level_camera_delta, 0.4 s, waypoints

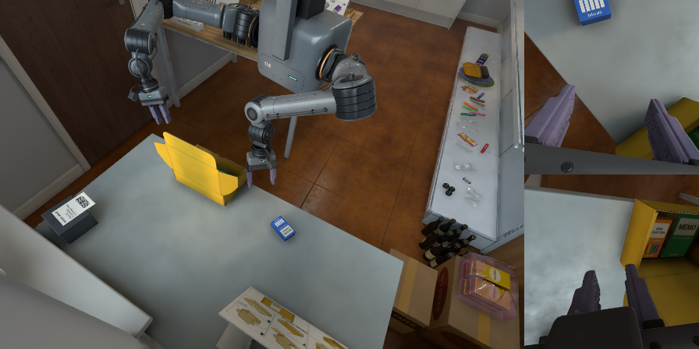R -347 744 834, 24 93 -29, 95 -29 -14, 30. L 46 813 597, 5 96 -27, -98 -1 -22, 76. Base. Camera 1705, 5 79 61, 100 -6 0

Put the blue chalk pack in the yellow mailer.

R500500500500500500500 L590537367500449499500 B500500500
